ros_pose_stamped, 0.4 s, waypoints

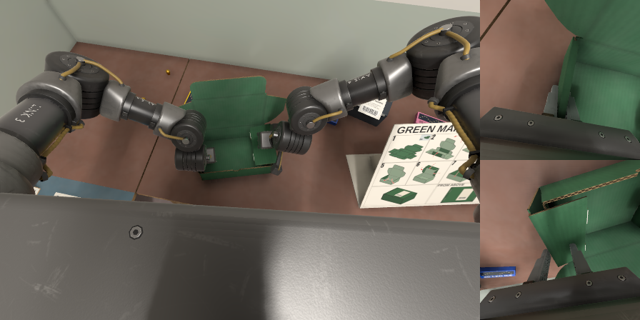R 476 -70 89, 45 17 -88, -17 98 10, 39. L 434 158 24, 43 8 -90, 17 -99 0, 9. Base. Camera 108 0 743, 41 3 -91, 6 -100 0
right_pose: {position: {x: 0.4755, y: -0.0699, z: 0.0888}, orientation: {x: -0.074, y: 0.966, z: 0.069, w: 0.237}}
right_gripper: {position: 0.0386}
left_pose: {position: {x: 0.4343, y: 0.1581, z: 0.0241}, orientation: {x: -0.971, y: -0.084, z: -0.223, w: 0.022}}
left_gripper: {position: 0.0094}
base: {forward: 0.0000, left: 0.0000, turn_left: 0.000}

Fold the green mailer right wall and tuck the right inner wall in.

right_pose: {position: {x: 0.4753, y: -0.0594, z: 0.0627}, orientation: {x: -0.087, y: 0.967, z: 0.024, w: 0.240}}
right_gripper: {position: 0.0297}
left_pose: {position: {x: 0.4345, y: 0.1611, z: 0.0137}, orientation: {x: -0.966, y: -0.083, z: -0.243, w: 0.023}}
left_gripper: {position: 0.0081}
